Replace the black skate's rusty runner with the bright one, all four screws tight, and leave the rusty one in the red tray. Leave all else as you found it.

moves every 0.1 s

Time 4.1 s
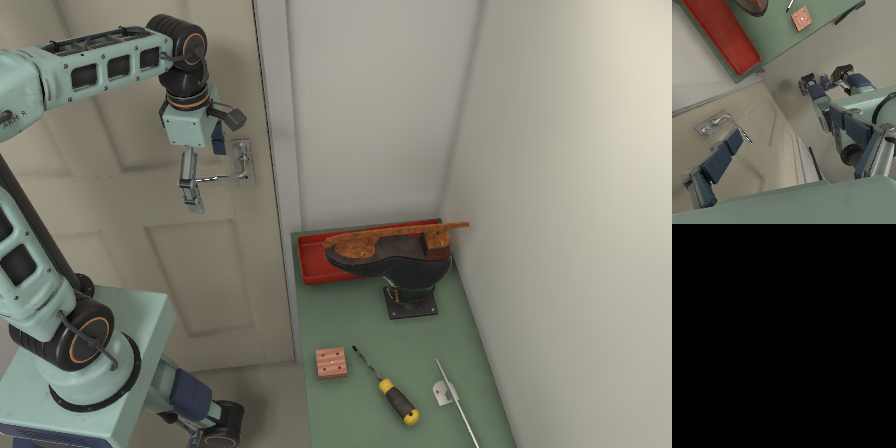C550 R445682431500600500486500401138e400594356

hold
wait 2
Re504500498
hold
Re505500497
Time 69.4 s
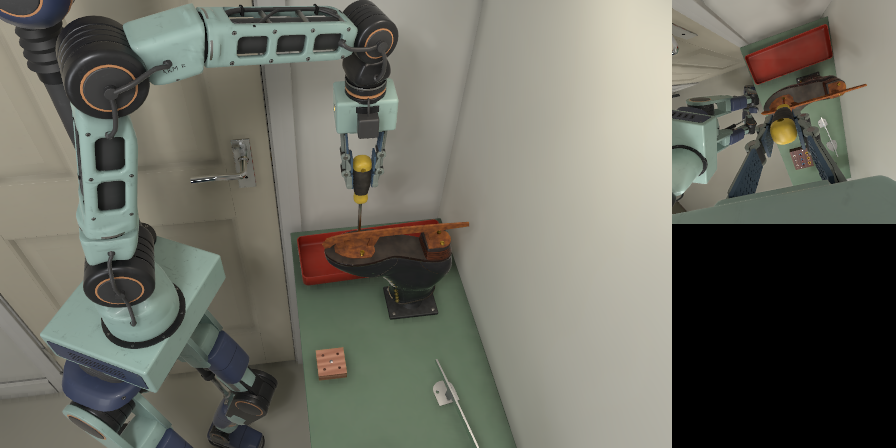C550 R514677430500600501598500520032e434597392

R501502501500444500500
R501502501500445500500
R500502501500444500500
R500502500500446500500
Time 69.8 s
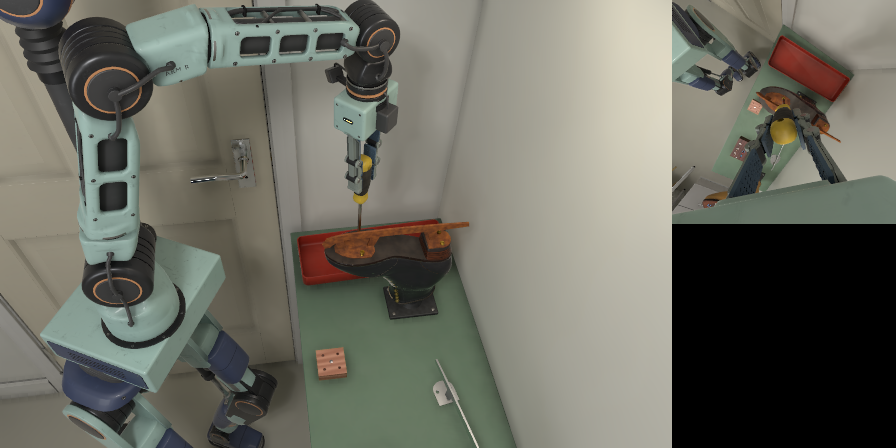C550 R514677430500600500551500586032e435597391

R500502500500451500500
R500502500500460500500
R500502500500476500500
R501502500500491500500
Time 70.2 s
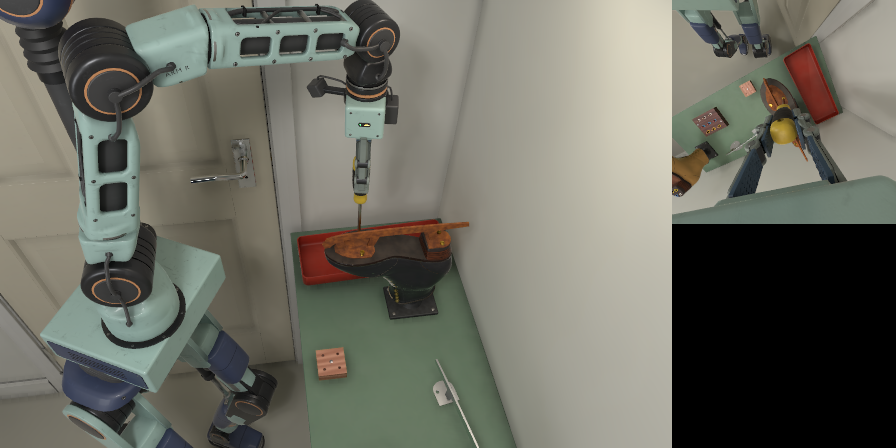C550 R514677430500600501507499600032e435597391

hold
hold
R500500500500500500500
R500498500500504500500
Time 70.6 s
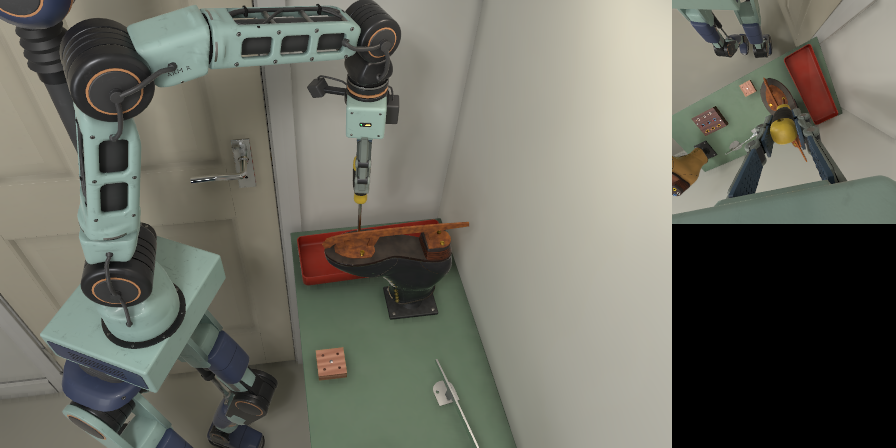C550 R514677430499600501507499600032e435597391

R500497500500517500500
R500498500500531500500
R500500500500543500500
R500500500500550500500
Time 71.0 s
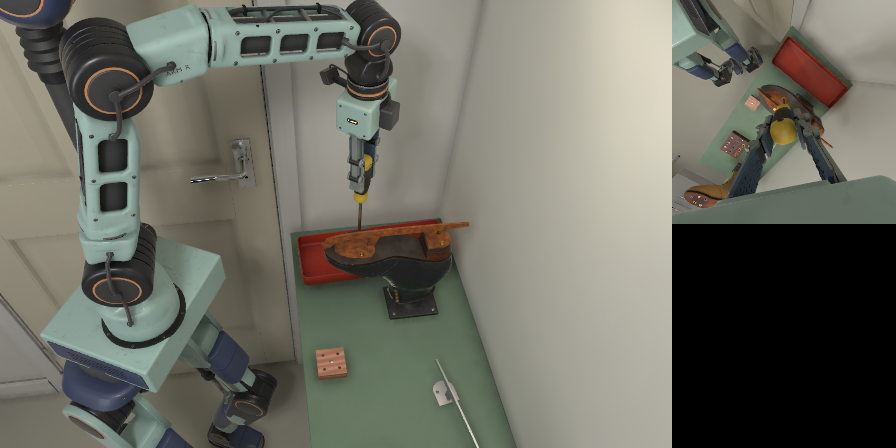C550 R514677430500600501556499583032e435597391

R499500500500554500500
R499500499500555500500
R499500500500555500500
R500500500500554500500
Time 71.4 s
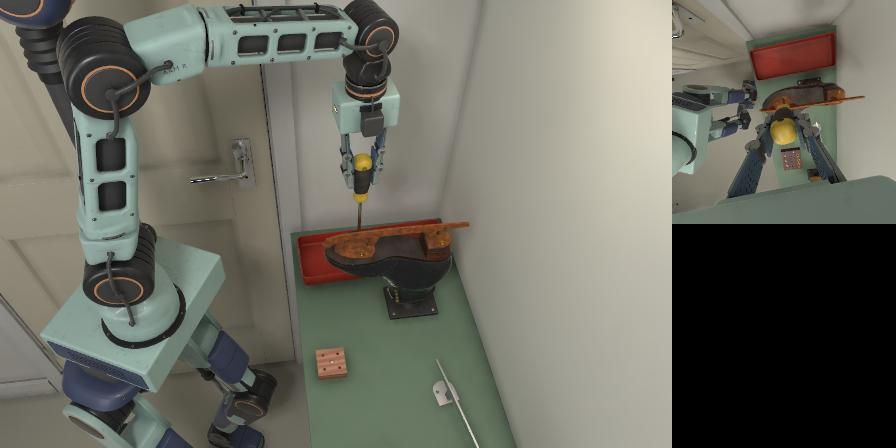C550 R514677430500600501599500514032e434597392

R500500500500554500500
R500499500500554500500
R499499500500555500500
R499500500500555500500
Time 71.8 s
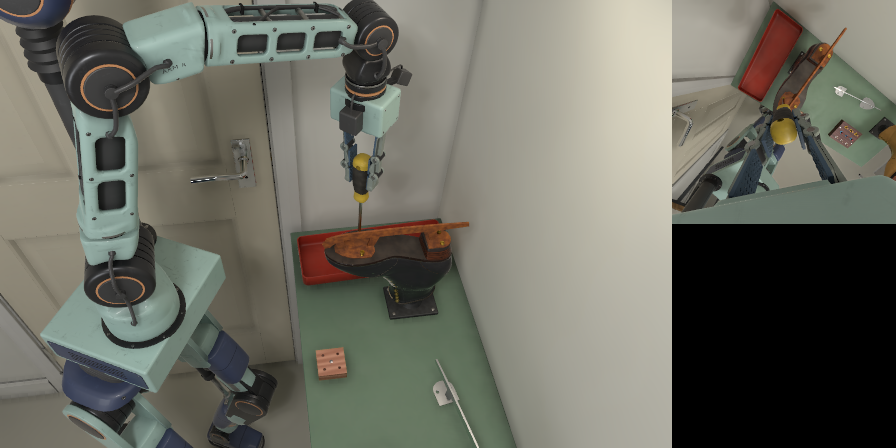C550 R514677430500600500577500437032e434597392

R500500501500555500500e497499505
R500500500500555500500
R500500501500554499500
R500500500500554499500
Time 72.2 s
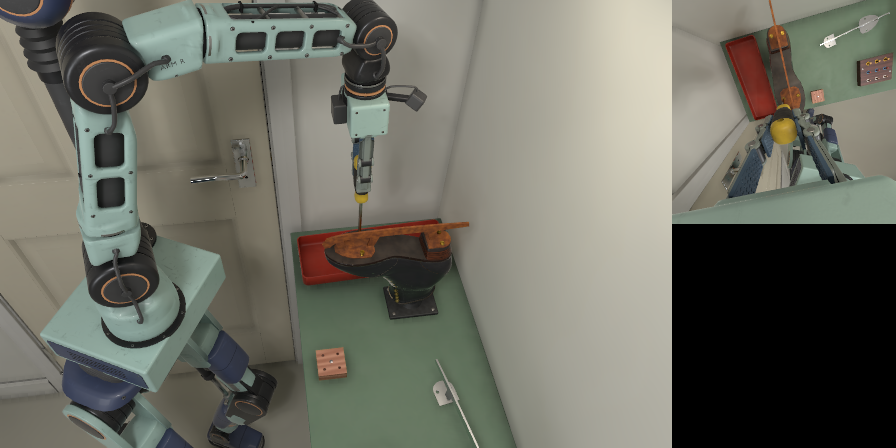C550 R514677430501600499505499400032e433596394

R500499500500554500500
R500500500501554500500
R501500501501554500500
R500500501500554500500
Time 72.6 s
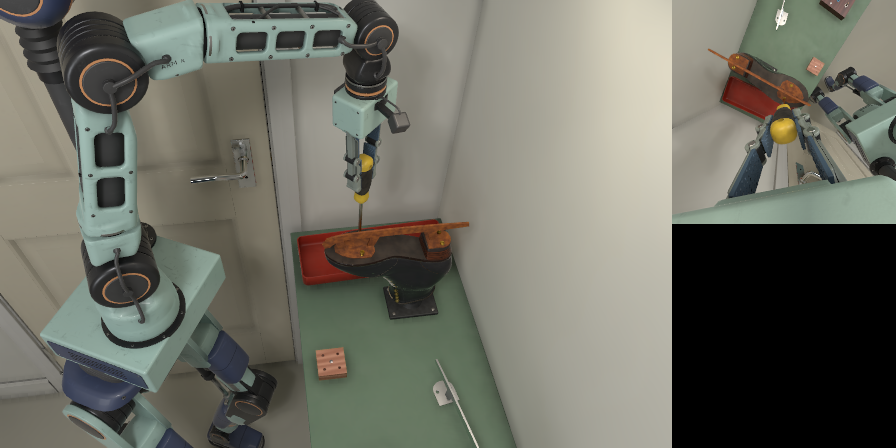C550 R514677430500600500430500429032e433596394

R500500501500555500500
R500500500500553500500
R501500499500548500500
R500500500500538500500
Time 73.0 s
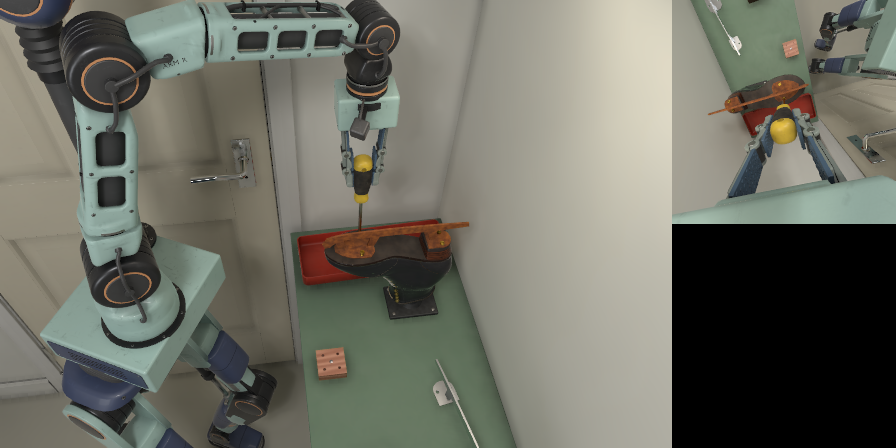C550 R514677430500600500400500496032e434597395

R500502500500522500500
R500504500500505500500
R500503500500485500500
R500502500500468500500
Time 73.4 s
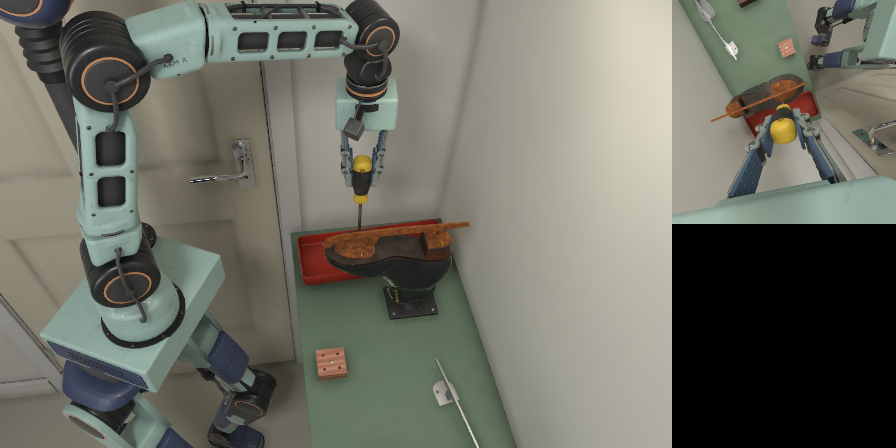C550 R514677431500600499400500492032e434597395

R500502500500455500500
R500502500500448500500
R500502500500446500500
R500502500500444500500
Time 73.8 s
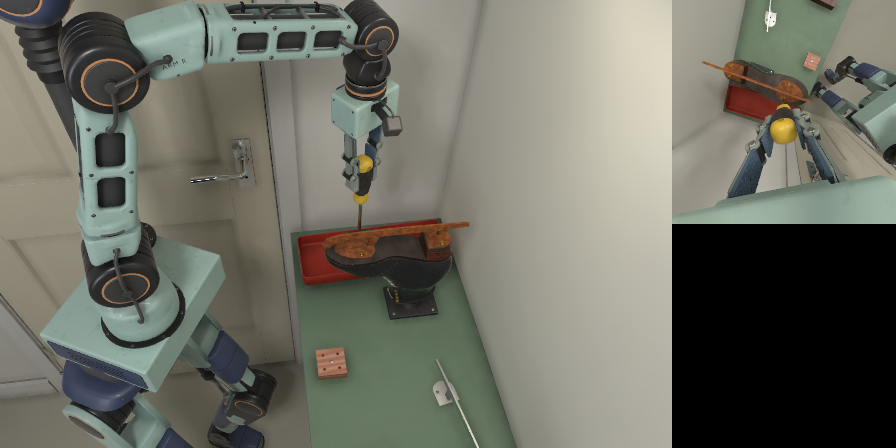C550 R514677430500600499434499425032e434597394

R500502500500445500500
R500502500500444500500
R501502499500444500500
R501502499500443500500
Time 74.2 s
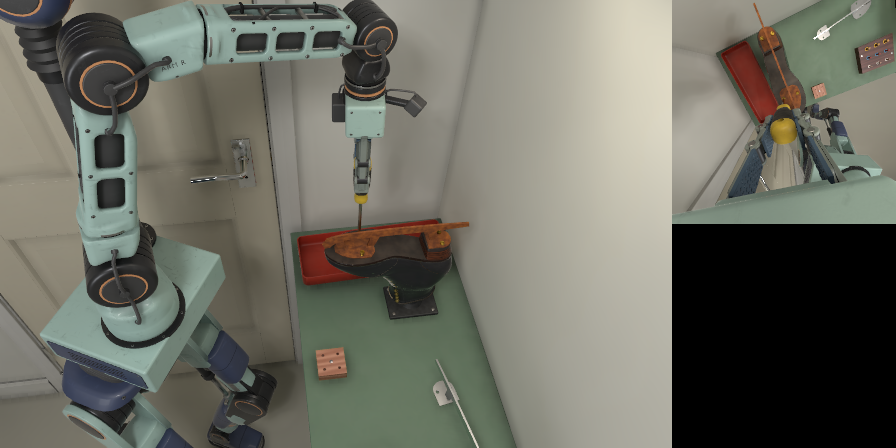C550 R514677430500600500512500401032e433596393

R501502500500444500500
R501502500500445499500
R501502500500445499500
R501502500500444500500
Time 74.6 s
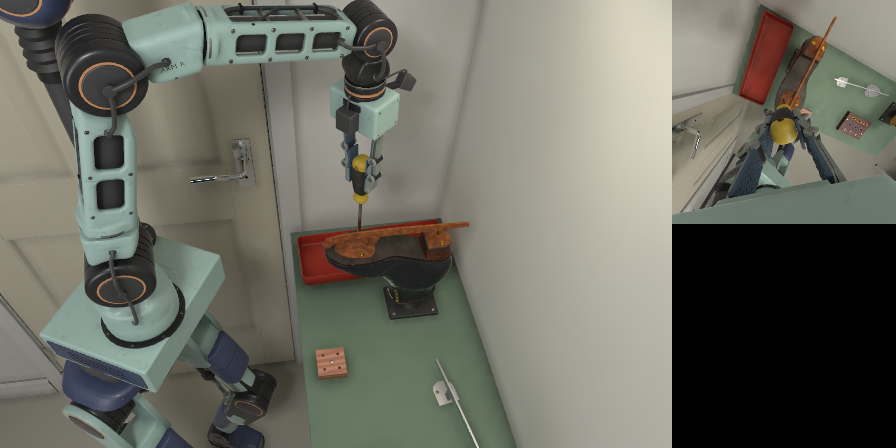C550 R514677430500600500581500441032e433596393

R501502500500444500500
R501502500500445499500
R501502501500445499500
R501502501500445500500
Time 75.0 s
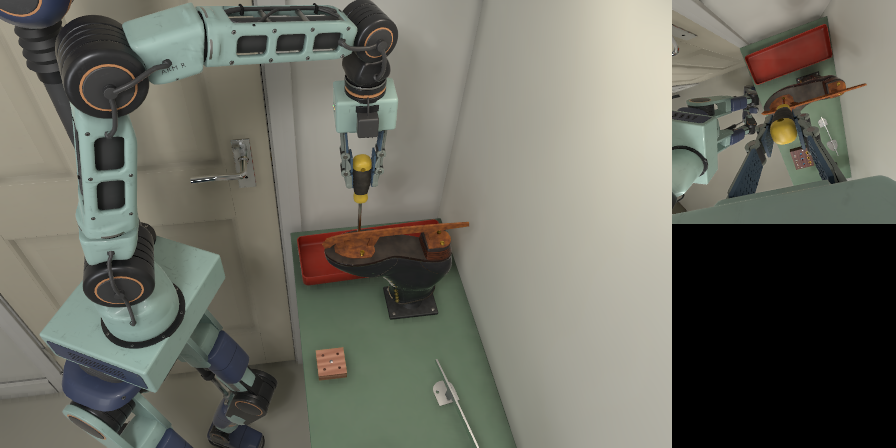C550 R514677430500600501598500520032e434596392

R501502501500443500500
R501502500500445500500
R500502501500445500500
R501502501500446500500
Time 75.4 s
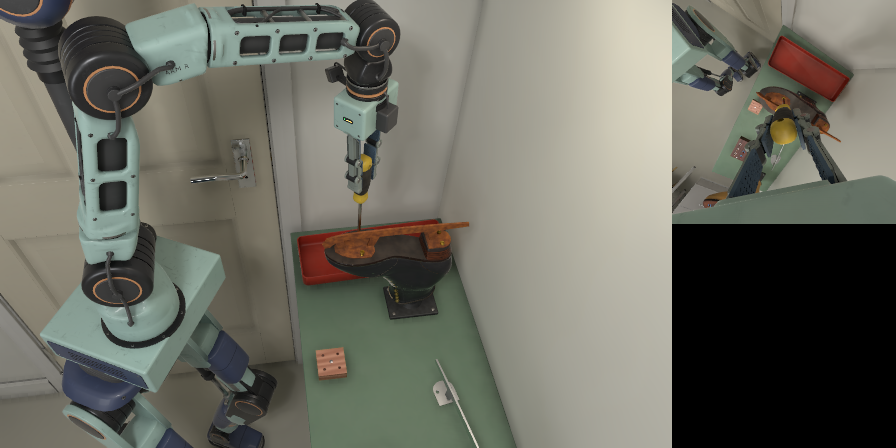C550 R514677430500600501552500585032e435597391

R500502501500451500500
R500502500500459500500
R500502500500475500500
hold
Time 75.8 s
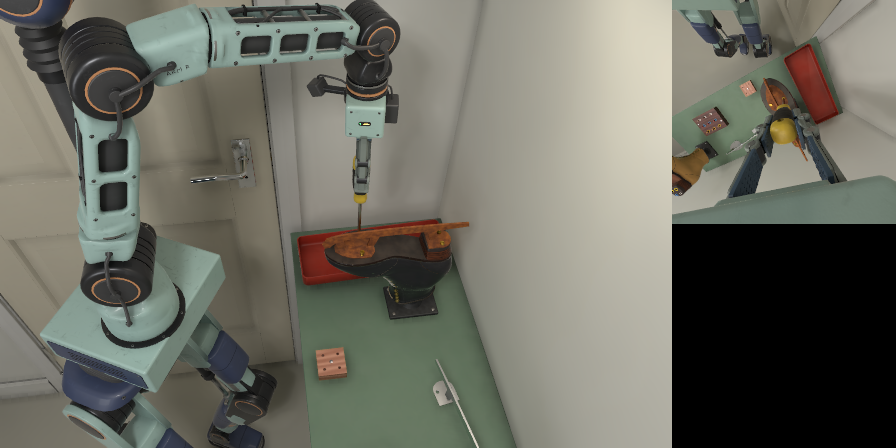C550 R514677430500600501506499600032e435597391

hold
hold
R500500500500500500500
R500498500500504500500
R500497500500517500500
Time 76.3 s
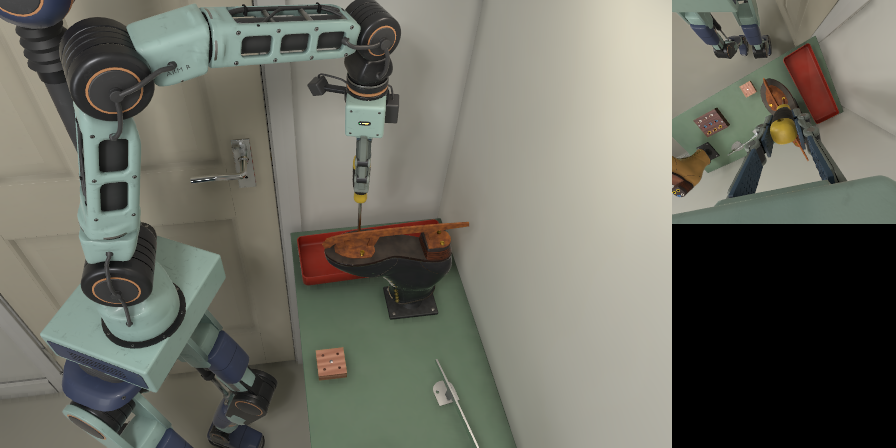C550 R514676430500600501512499599032e435597391

R500498500500531500500
R500500499500543500500
R500500499500550500500
R500500500500553500500
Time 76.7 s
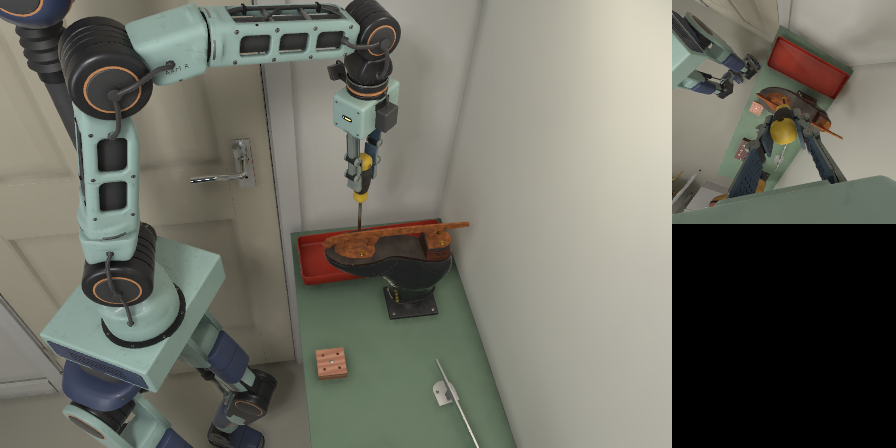C550 R514676430500600501572500569032e435597391

R500500500500555500500
R499500500500554500500
R499500500500555499500
R499500500500555499500
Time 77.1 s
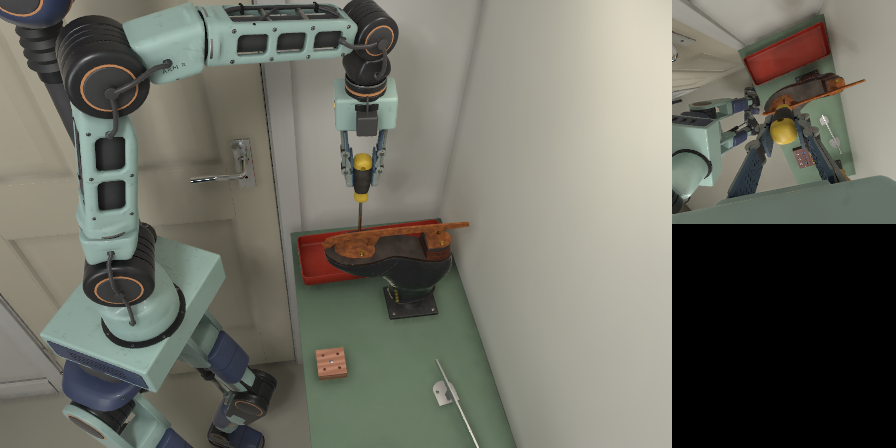C550 R514676430501600500600499493032e434596392

R499499500501555500500
R500499500501554500500
R500500500500553500500
R500500501500553500500
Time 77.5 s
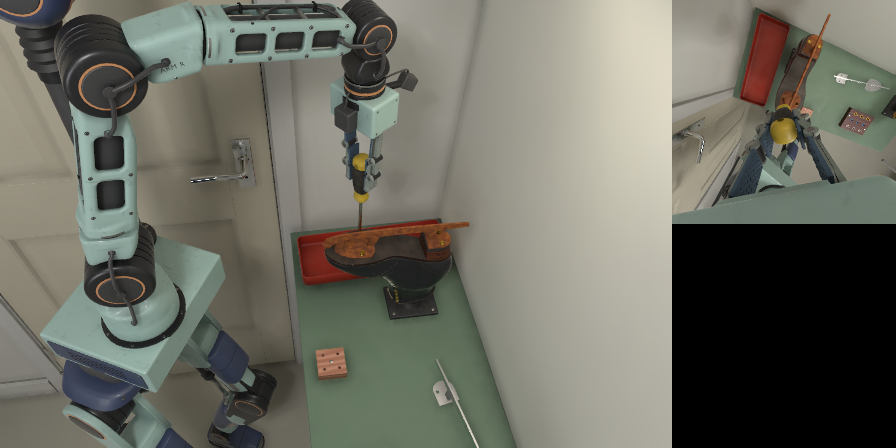C550 R514676430501600500563499422032e433596392

R500500501500554500500e499501505
R500500501501555500500
R500500501500554500500
R501500500500555500500
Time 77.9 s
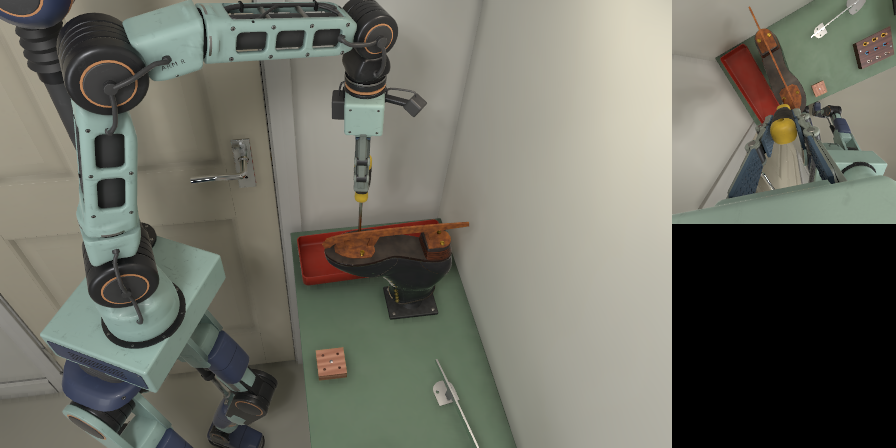C550 R514676430500600499484499401032e433597394

R500500500500554500500
R500500500501554499500
R500499500500555499500
R500499500500555500500
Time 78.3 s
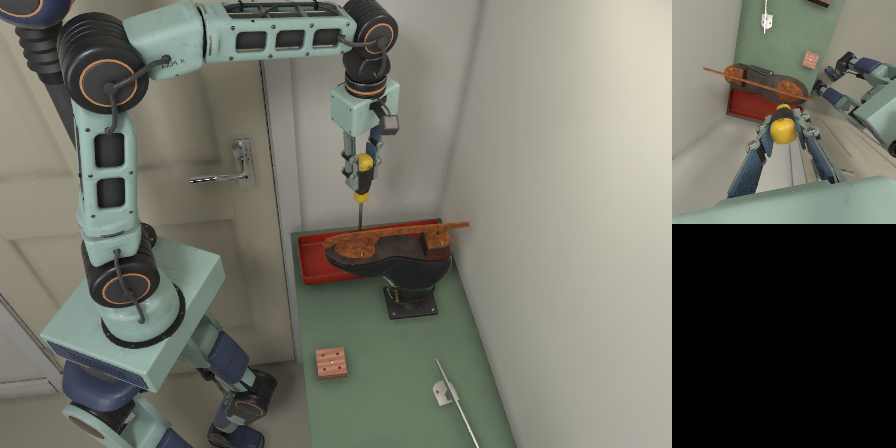C550 R514676430500600499417500445032e433597394

R500500500501553500500
R500500500501548500500
R500500500500538500500
R501503501500522500500
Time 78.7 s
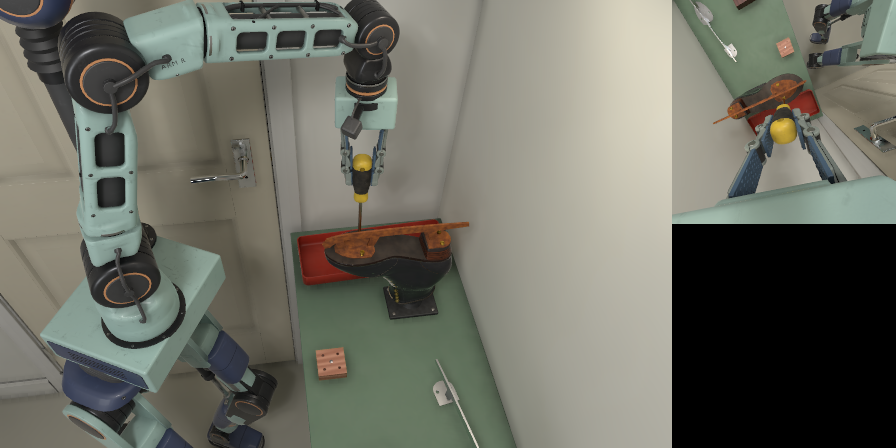C550 R514676430500600500400500506032e433597394

R500504501500504500500
R500503500500485500500
R500502500500468500500
R500502500500455500500
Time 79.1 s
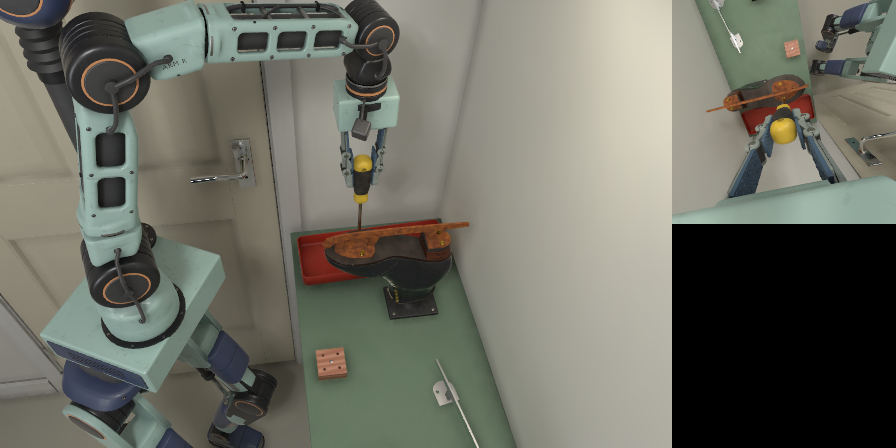C550 R514677431500600500403500477032e434597394

R500502500500447500500
R500502499500444500500
R500502499500445500500
R500502499500444499500
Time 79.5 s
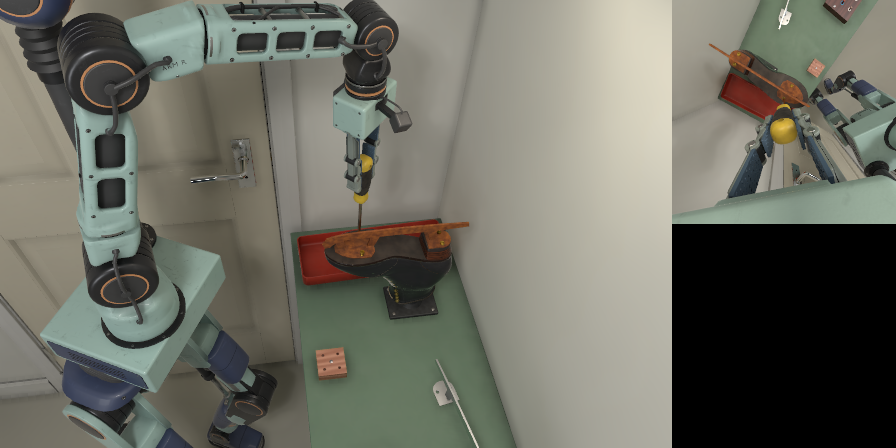C550 R514677430500600500451500413032e433597394

R500502500500445499500
R501502500500444500500
R502502500500444500500
R501502500500444499500
